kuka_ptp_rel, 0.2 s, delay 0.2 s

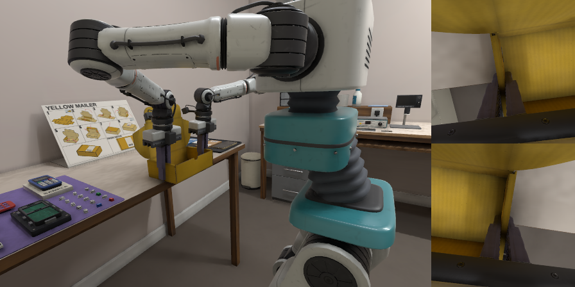R joints 81 23 -95 93 -104 81 -111, 479 -67 22, 10 0 -99, 4 -100 0, 9. L joints 93 33 -110 99 -96 69 -110, 476 143 21, 9 0 -100, 4 -100 0, 9. Torso joints 344. Base. Camera -99 615 300, 58 -78 -23, -81 -59 -4

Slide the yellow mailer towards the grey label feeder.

R: PTP_REL {A1 0.51, A2 -0.10, A3 0.36, A4 0.07, A5 0.25, A6 0.45, A7 0.05}
R: GRIP(6.3)
L: PTP_REL {A1 0.40, A2 0.03, A3 0.34, A4 -0.08, A5 0.43, A6 0.45, A7 -0.17}
L: GRIP(0.0)
